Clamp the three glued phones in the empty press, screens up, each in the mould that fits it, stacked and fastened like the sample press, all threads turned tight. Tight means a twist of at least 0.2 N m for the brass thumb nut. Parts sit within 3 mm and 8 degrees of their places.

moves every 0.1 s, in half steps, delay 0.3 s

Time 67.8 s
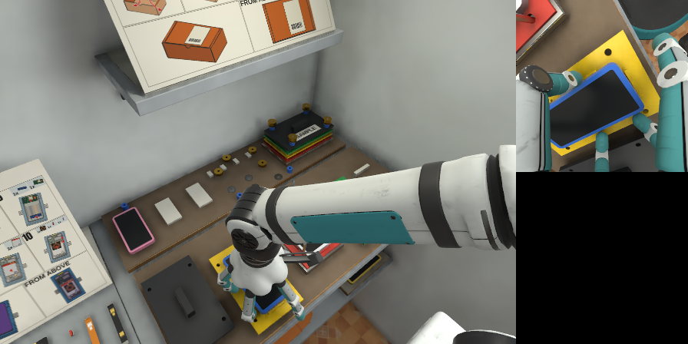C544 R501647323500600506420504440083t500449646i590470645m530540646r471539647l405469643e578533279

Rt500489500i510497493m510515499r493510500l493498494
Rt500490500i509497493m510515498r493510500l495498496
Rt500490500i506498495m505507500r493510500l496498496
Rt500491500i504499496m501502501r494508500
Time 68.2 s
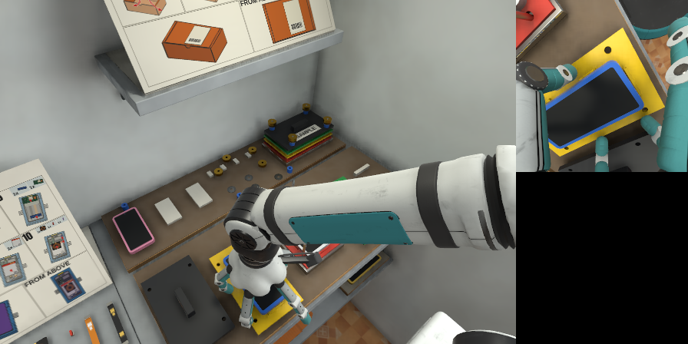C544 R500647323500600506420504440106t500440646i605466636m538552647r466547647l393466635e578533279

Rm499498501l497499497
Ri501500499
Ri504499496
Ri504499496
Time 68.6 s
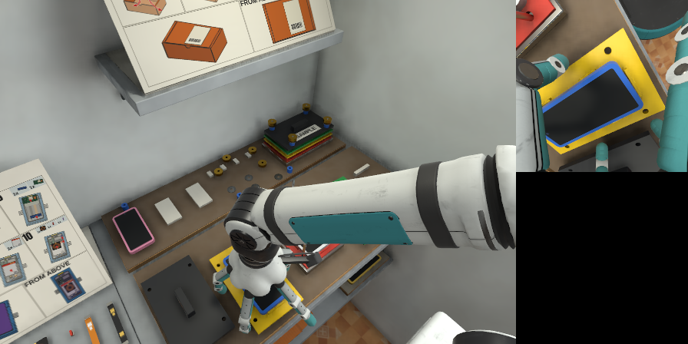C544 R501648323501600506420504440132t500427647i610464631m544561646r457559647l388463630e578533279

R503496499
R503488502i502499498
R505480503
R501482506497500501500
R499490506i503499497
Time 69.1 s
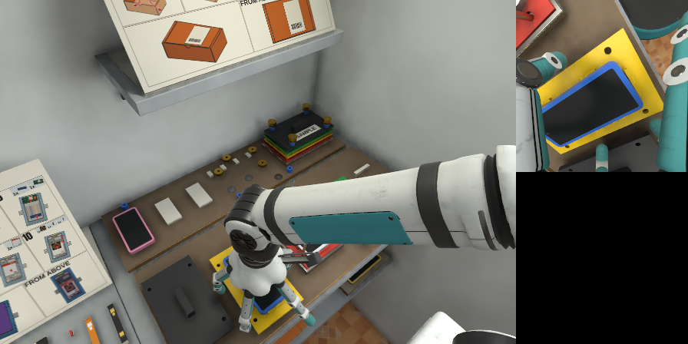C544 R501647323501600506420504440132t500426646i610464632m544560646r457560647l387463629e578533279

R498496508496500500500
R498496508496500500500
R498496508
R498498508497500501500
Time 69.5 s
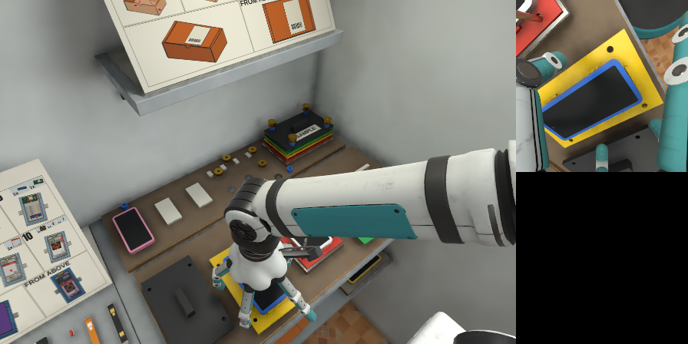C544 R500644324500600505420503440132t500426646i611464631m544560646r457560647l387463629e579533278

R498500508496500500500
R498500508
R496500507
R499502506499500502500
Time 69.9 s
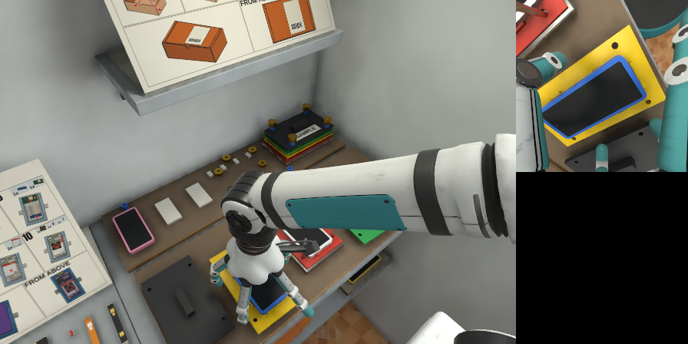C544 R499644326500600502420502440132t500426646i611464631m544560646r457560647l387463629e577533279

R499504506
R499504506
R497504505
R497504505
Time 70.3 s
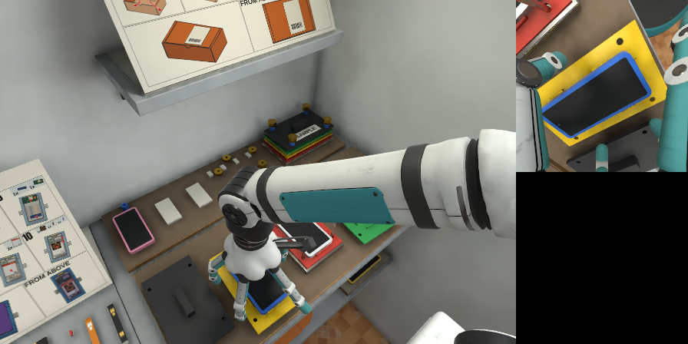C544 R498644327500600501420501440132t500426646i611464631m544560646r457560647l387463629e575533281

R499504506
R500504504
R501502503
hold
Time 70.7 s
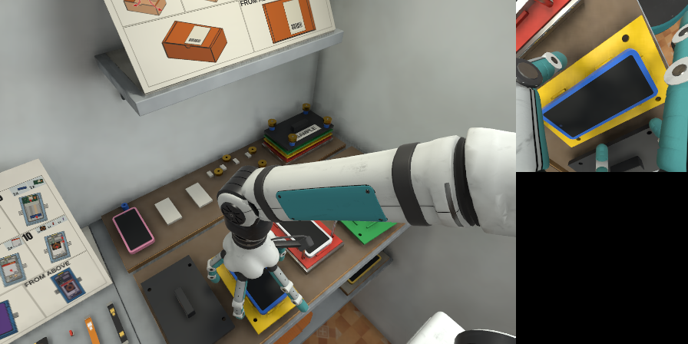C544 R497646328500600500420500440132t500426646i611464631m544560646r457560647l387463629e573534282

hold
hold
R505490484499500502500
R507482469
R512480458495500504500
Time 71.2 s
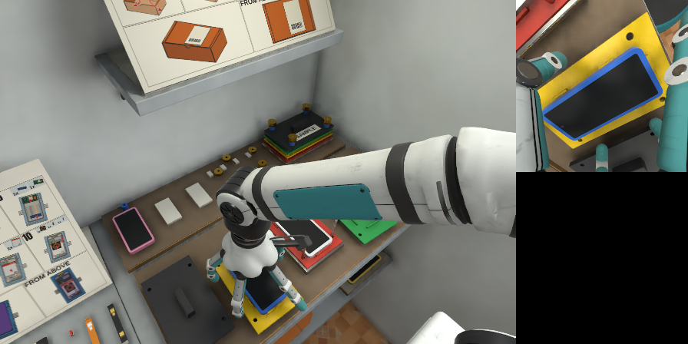C544 R497646329500600500420500440132t500426646i611464631m544560646r457560647l387463629e573534282

R511486455493500507500
R508498468495500509500
R504510482497500505500
R501512491
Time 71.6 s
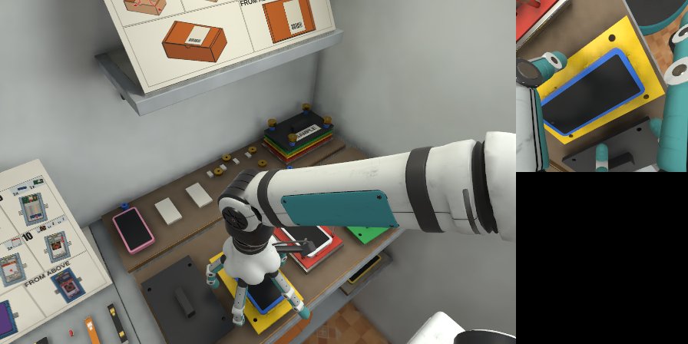C544 R498644323499600499420498440132t500426646i611464631m544560646r457560647l387463629e577533279

R496508495
R493502496
R493500496
hold
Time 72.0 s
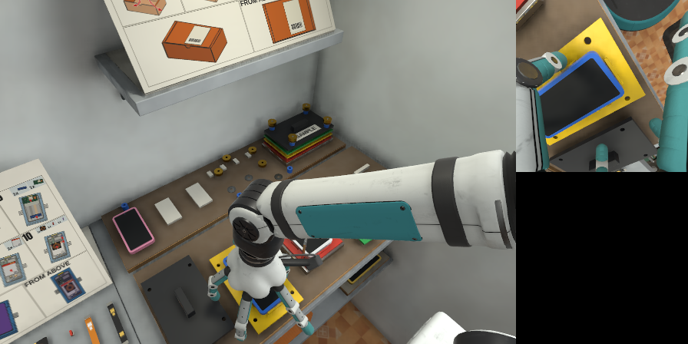C544 R498645318495600496420494440132t500426646i611464631m544560646r457560647l387463629e580533278

R501498498
hold
hold
R509494505
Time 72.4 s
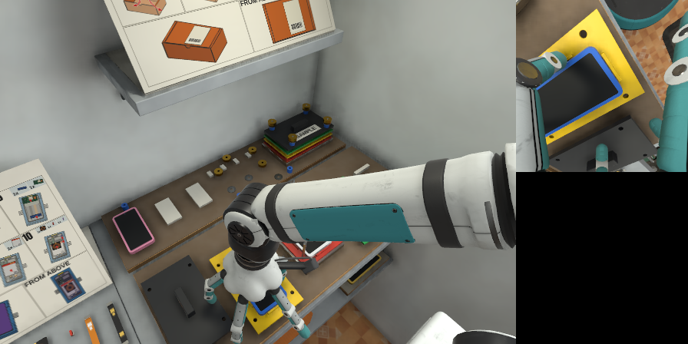C544 R497645317495600496420494440132t500426646i611464631m544560646r457560647l387463629e579533278

R514488511
R510486514501500498500
R503490518502502497500
R496502533504504493500
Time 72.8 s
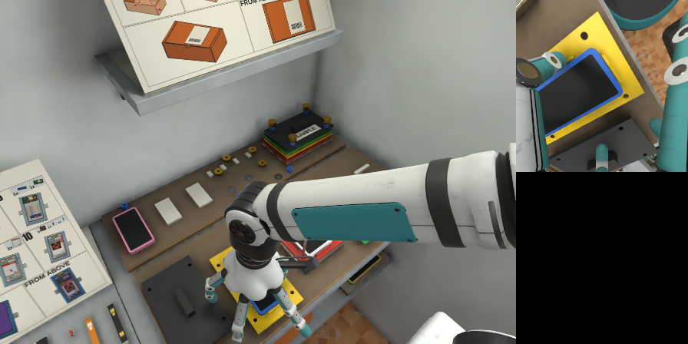C544 R498644318495600496420494440132t500426646i611464631m544560646r457560647l387463629e580533278

R495510546505504491500
R495514542504504493500
R496514530
R498508515
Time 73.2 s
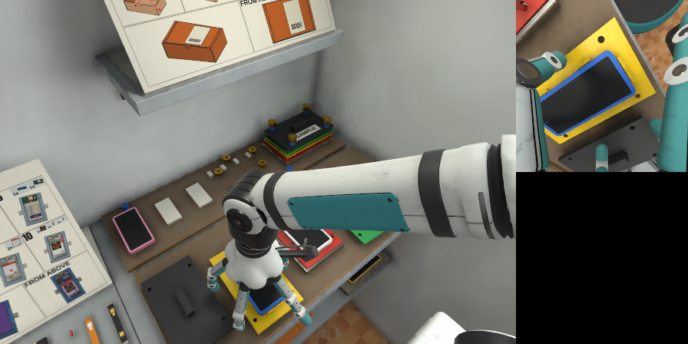C544 R498644324498600498419498441132t500426646i611464631m544560646r457560647l387463629e578533279

hold
R503498499
hold
R503500499
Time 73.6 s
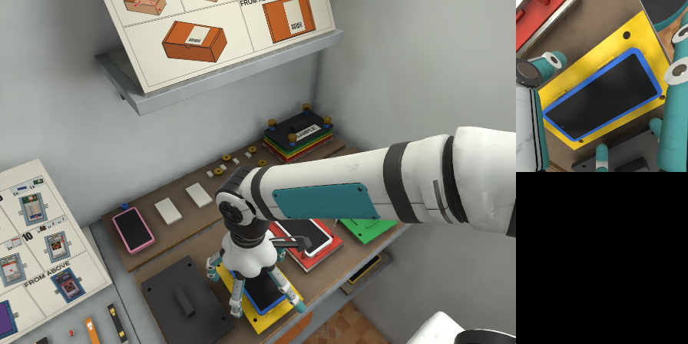C544 R497647329501600500418500442132t500426646i611464631m544560646r457560647l387463629e572534283

R503508499
R503516499
R503518499
R503516499t500502500m499498500r501499500
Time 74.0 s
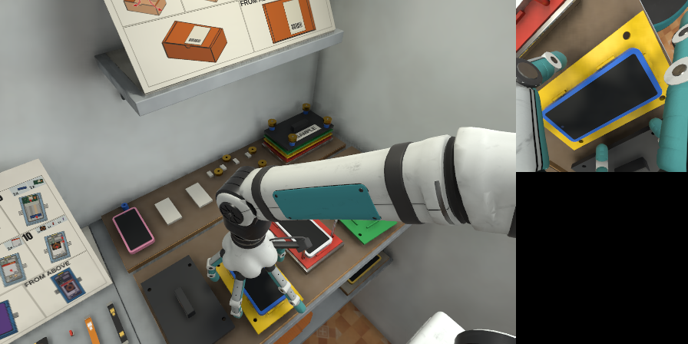C544 R497647329501600500418500442132t500426646i611464631m544560646r457560647l387463629e572534283

R503510499t500505500m497495500r503497500
Rt500505500
Rm497496500r502497500
Rt500502500m496496500r502496500
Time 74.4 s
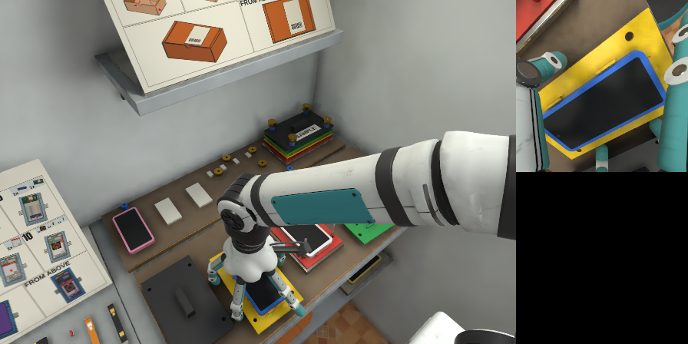C544 R497651329501600500418500442131t500427646i611464631m543559646r457559647l387463629e571534284

Rt500497500m499499500
Rr499500500
Rt500505501i501500499m497495501r502497501l501501501
Rt500513501i498501502m493490501r506492501l506502505
Rt500517500i495502504m491487500r509488500l506502505
Ri493502506l506502505
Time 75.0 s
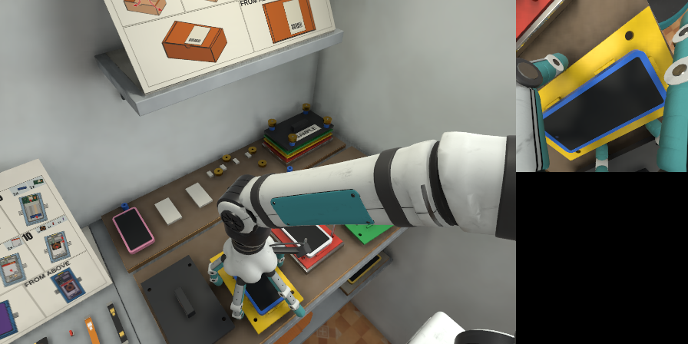C544 R497651329501600500418500442123t500429647i611464631m540555646r459555647l387463629e570534284

Rt500517499i493502505m492486499r507488499l506502505
Ri494502505l506502505
Ri495502504l506502504
R502496501i495502504m493487500l506502504
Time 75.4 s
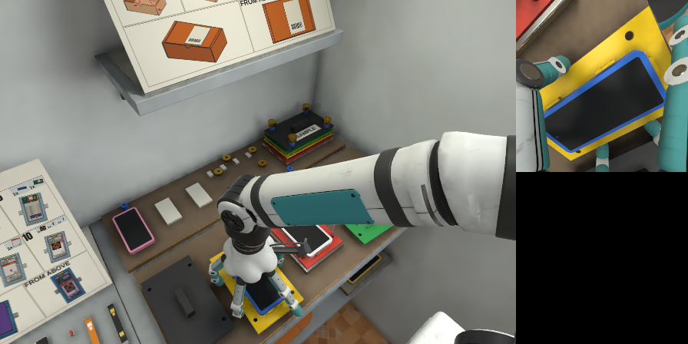C544 R497651329501600500418500442118t500431647i606466636m538554647r462554647l393465634e570534284

R503486502i498500501l507502504
R505470503
R509452505r506488500l507502504
R514436508
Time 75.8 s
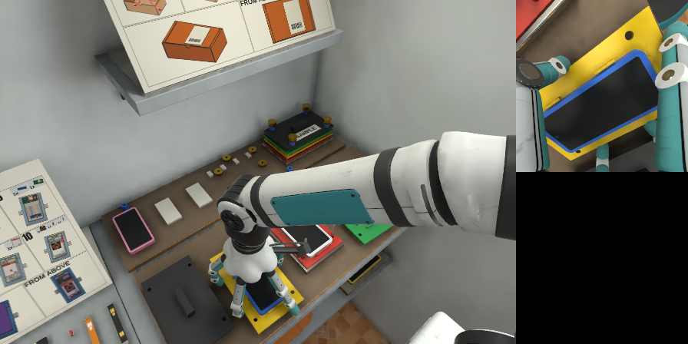C544 R497651329501600500418500442117t500431647i600468640m538554647r462554647l399467639e570534284

R518424513
R518422516499498497500
R514438516m494486500r505488500
R513456517
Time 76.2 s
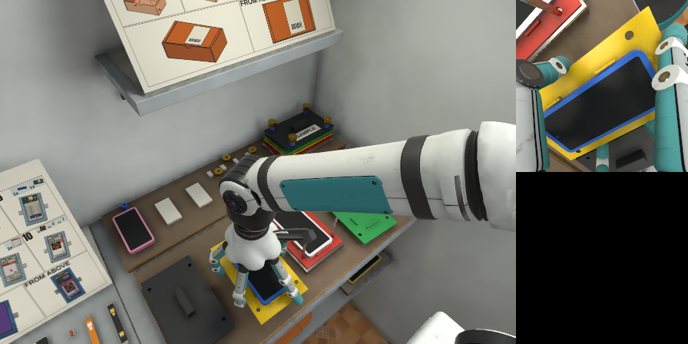C544 R499638331500600500418500442118t500431647i599468641m538554647r462554647l400468639e577533280

R518464520
R524464526498498499500
R538468542
R549476558
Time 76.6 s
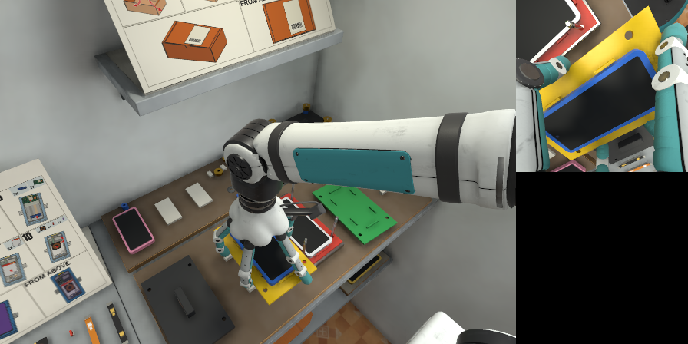C544 R502627335501600499419501442118t500431647i599468641m538554647r462554647l400468639e580533278

R554494569
R556512570500498500500r504487500
R552522568502498501500
R548522560
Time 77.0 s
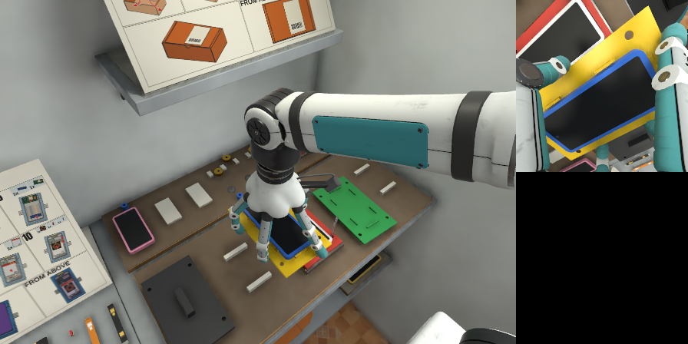C544 R512623346501600498419500441118t500431647i599468641m538554647r462554647l400468639e580533278

R537518546503500502500
R526512530
R513504513
R505498503
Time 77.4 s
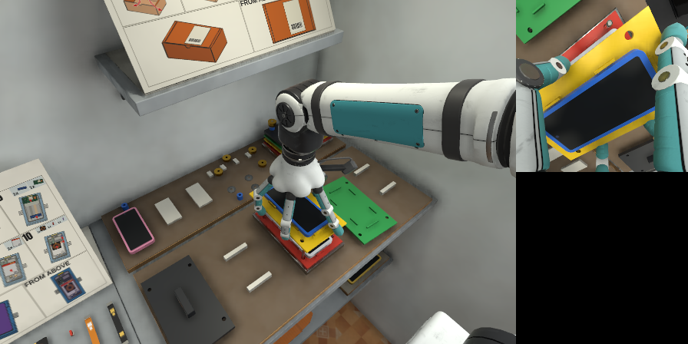C544 R521628359500600499420499440118t500431647i599468641m538554647r462553647l400468639e578533282

hold
hold
R501504498501500498500
R499510497
R499516497
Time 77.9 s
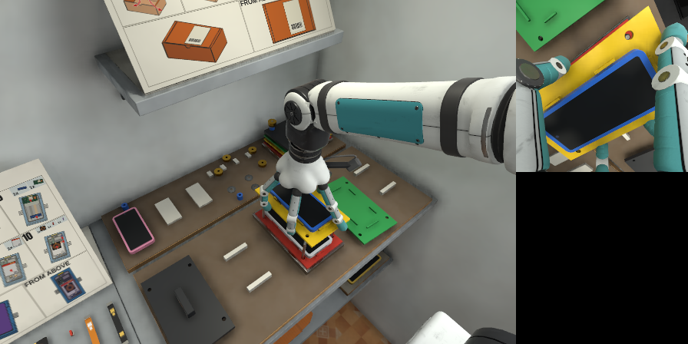C544 R523629361500600500420500440118t500431647i599468641m538554647r462553647l400468639e578533283

R500520500m495485500r504487500
R503532499
R503542499
R503548499
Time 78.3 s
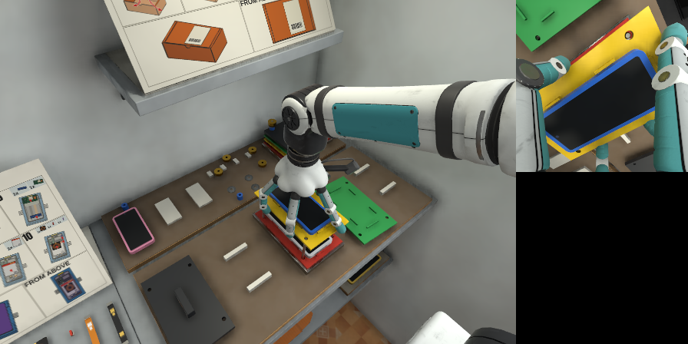C544 R522632361501600500420501440118t500431647i599468641m538554647r462553647l400468639e577534284

R502546501
R503536499
R503524499t500513500m496489500r503490500l505501503
R503510499t500504500i501500500m498496500r501497500l502500501
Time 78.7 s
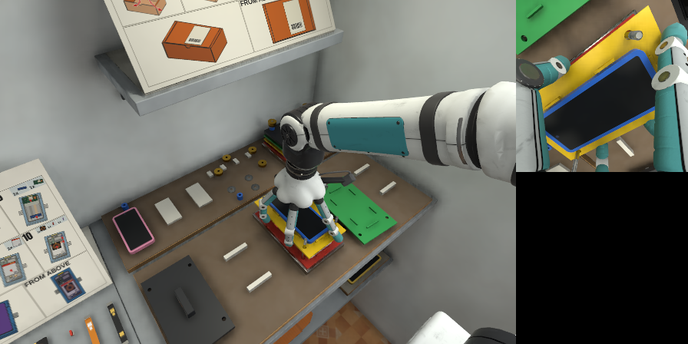C544 R522641361501600500420501440118t500431647i599468641m539553647r462553647l400468639e575534286

Rt500499500m500501500r500501500l500501500
Rr499501500l501500500
Ri501500499m501501500l501500500
Rt500499500i499500501r499501500
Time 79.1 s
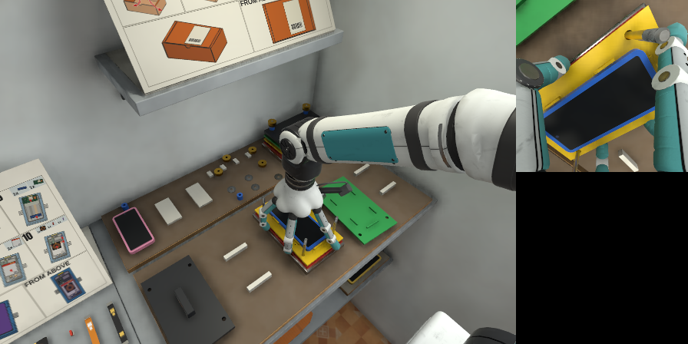C544 R522647361501600500420501440119t500430646i599468640m539554647r462554647l400467639e573534289

Rt500497500m502502500r498502500
Rt500495500i504498497m504505500r495505500l499500499
Rt500497500i509497493r496504500l491497494
Rt500499500i508498494l490497493
R503498499t500501500i507498494l491497494
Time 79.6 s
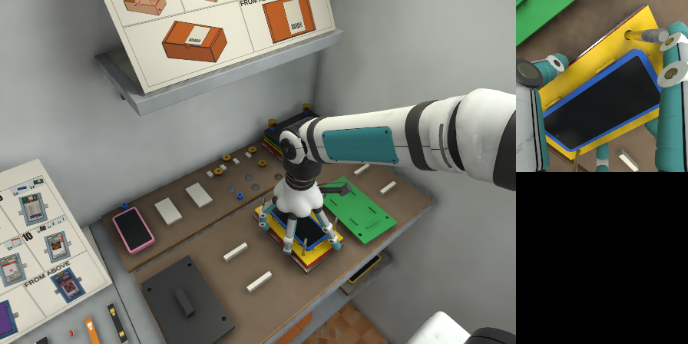C544 R522647361501600500420501440125t500427646i599468640m540556647r460556647l400468638e574534289

R503482499i505498495l494498495
R501462498t500505500i505498495m500499500
R497452501t500508500m498496500r502497500
R491454504t500510500m496494500r504494500
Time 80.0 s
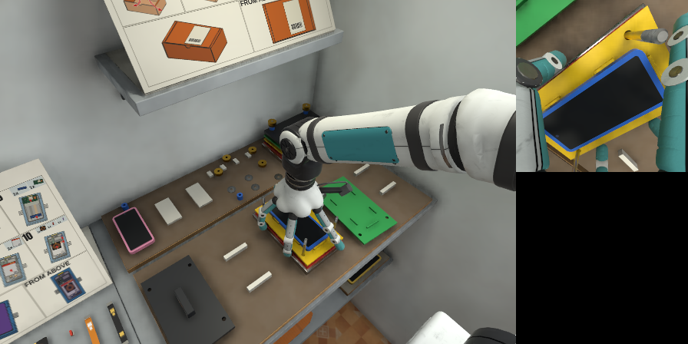C544 R522647361501600500420501440132t500425647i608465634m543560647r457559647l391465632e574534289

R467474508499500502500t500509500m494492500r506492500
R439494514t500507500m493491500r506491500
R415508520498500503500m493491500r506491500
R402510522t500504500m493491500r507491500
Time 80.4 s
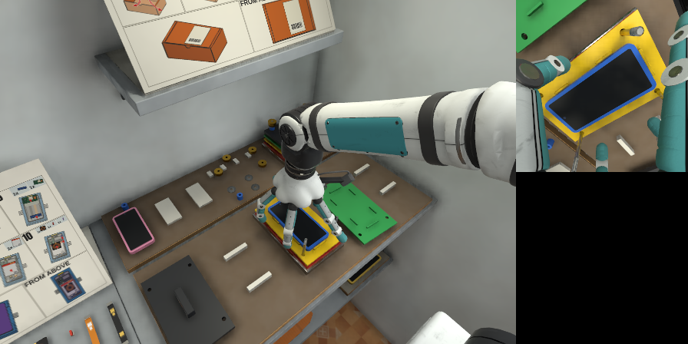C544 R521638361501600500420501440123t500433647i609464633m542557647r458557647l390464632e575534286

R414508517t500505500m493491500r507491500
R433506510t500506500m494491500r507491500
R450504505t500507500m497496500r503496500
R455502500503500502500t500509500m498496500r503496500
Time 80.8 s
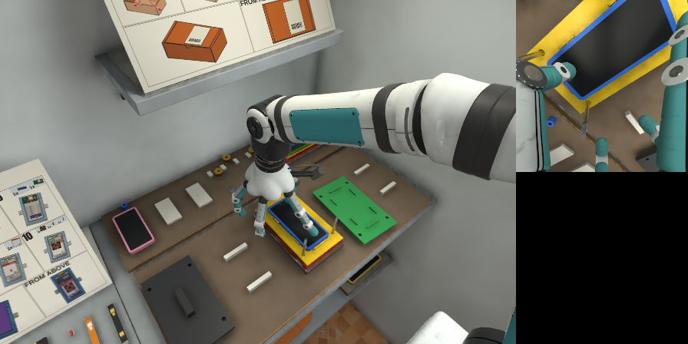C544 R504638365499600499420499440101t500440647i609464632m534546647r466547647l390464632e566537295

R436506493t500505500
R412510486t500505500
R395514480502500501500t500503499m497497499r503496499
R390514477503500502500t500501500m499500500r500500499
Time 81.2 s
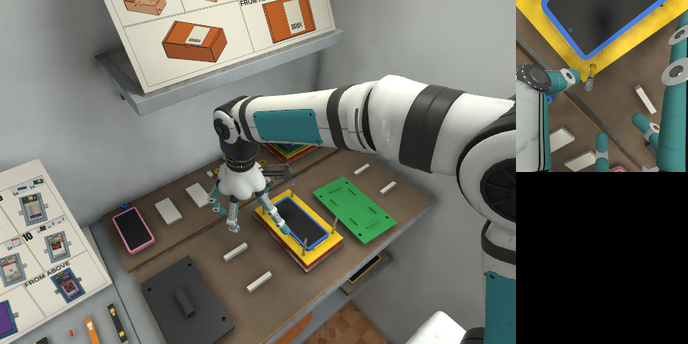C544 R489640366499600500420499440081t500450647i609464632m528539647r472539647l390464632e556541301

R389514474505500503500t500501500i504499496l496499496
R390512477504500505500
R402508480
R418506485502500504500
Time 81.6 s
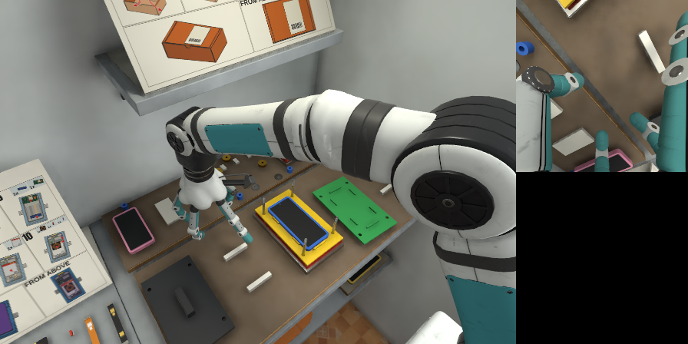C544 R466643362499600502420500440076t500453646i609464632m527537647r474536646l390464632e542548304

R441502489
R458498493
R452496494
R436500493
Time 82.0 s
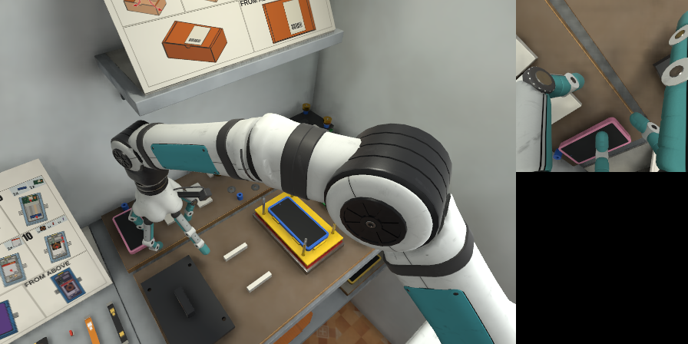C544 R447645358498600504420500440077t500453646i609464632m527537647r473538646l389464631e533555306

R440506494501500503500
R455510496502500501500
R478504498
hold
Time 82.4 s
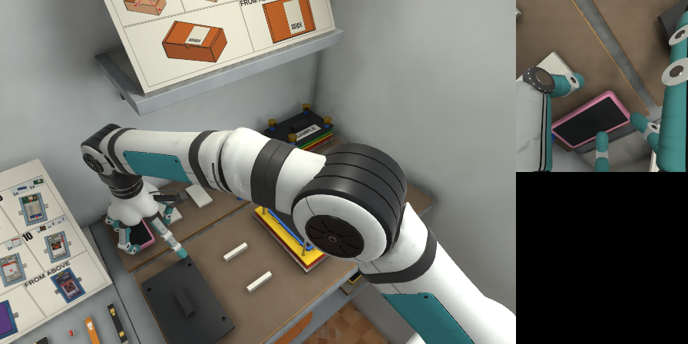C544 R433646357497600504420500440077t500453646i609464632m527537647r473538646l389464631e522565308

hold
hold
R503506499
R503516499
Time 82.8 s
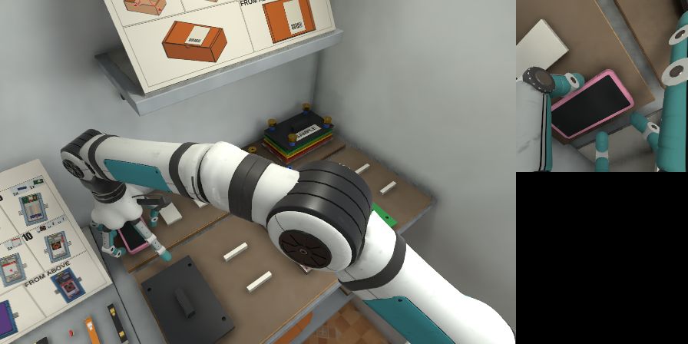C544 R428647356497600505420501440077t500453646i609464632m527537647r473538646l389464631e520568308

R503520499
R504518498t500501500i503499497m499498499r501499500l498499498
R504510498t500504500m497495499r503497500
R503500499t500504500m497496500
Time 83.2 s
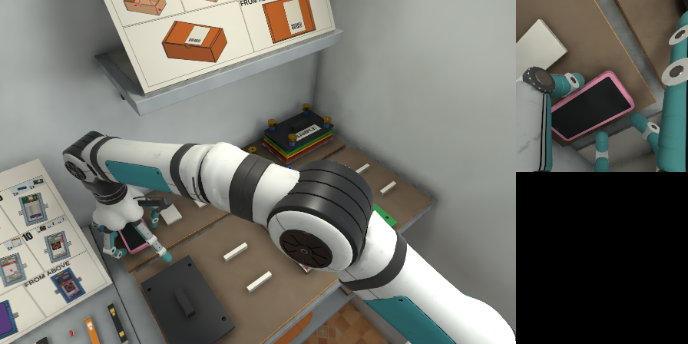C544 R428649356497600505420500440077t500453646i609464632m527537647r473538646l389464631e520568308

Rt500504500r502496500
Rt500504500m498497500r502496500
R503498499502500501500t500504500m497496500r502496500
Rt500499500r503497500
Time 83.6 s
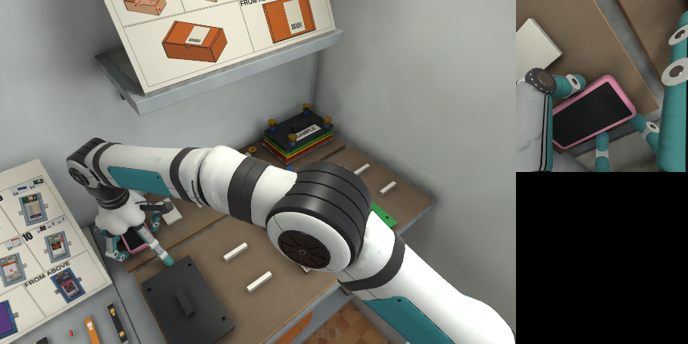C544 R428652356497600505420500440070t500456646i609464632m525534646r475536646l389464631e519568308

Rt500503499m498497499r502498499
Rt500511497i501500499m495493498r505493498l501500501
Rt500518494i498501502m492489496r507489496l504501504
Rt500519493i495502504m492488495r507488495l507502506
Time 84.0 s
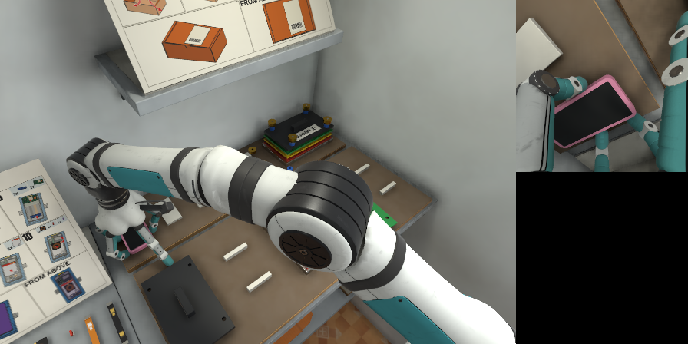C544 R428652356497600505420500440066t500458647i609464632m524533647r476533647l389464631e520568308

Ri494502504m491486495r507487495l507502506
Rt500518494i495502504m492486495r507486495l506502505
Ri494502504l505502504
Ri494502504
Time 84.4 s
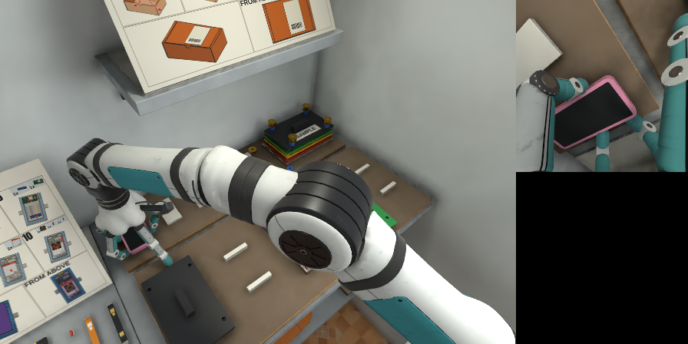C544 R428652356497600505420500440062t500461646i605466636m522532646r478532646l393465635e520568308

hold
Ri495501503r506486496l502501501
hold
Ri496501502m494486496
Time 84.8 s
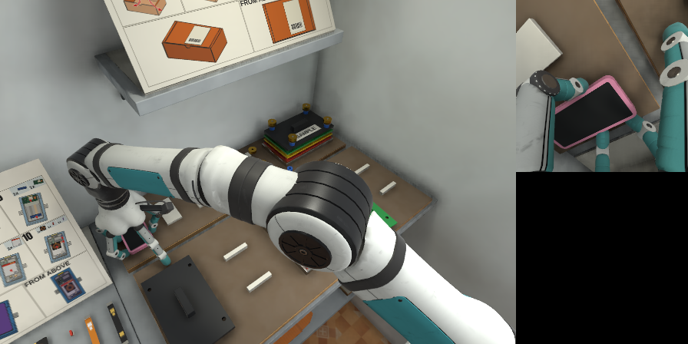C544 R428652356497600505420500440062t500460646i598468641m522532646r478532646l399467639e520568308

R503496499m494486495l503501502
R507486497l505501503
R515474495i498501501
R523464500501500498500
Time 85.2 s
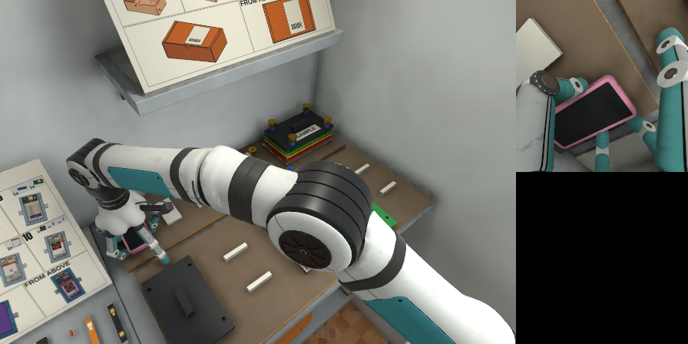C544 R428652356497600505420500440062t500460646i594469643m522532646r478532646l401468640e520568308

R531460510502500497500
R534468509504500498500i498501501r505486495
R539478505
R557484495504502500500
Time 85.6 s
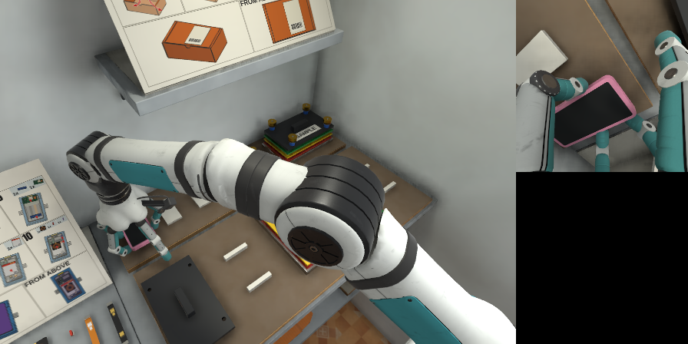C544 R431646356498600506420501440062t500460646i592470644m522531646r478532646l405469643e522565307

R578484492507502500500i498500500m495486496l501501501
R588484491
R586486494504502500500
R565488498r505486495l499500499
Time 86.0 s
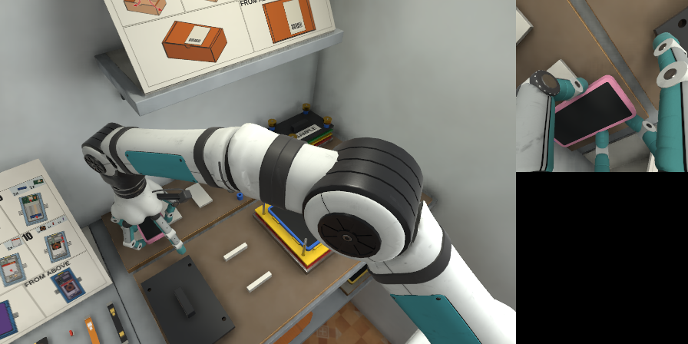C544 R442643357498600509419504441062t500460646i590471645m522531646r477531646l405469643e529557305

R547486501
R549482504
R563472508498500499500m496486495r505485495l502500501
R578458511
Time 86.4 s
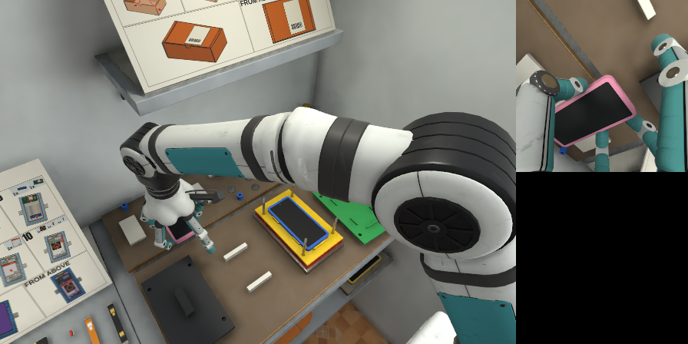C544 R457640356498599512419505442062t500460646i588471645m522531646r477531646l405469643e542547300

R589448512498502499500
R595444514497502498500
R595446514497502498500
R587456511
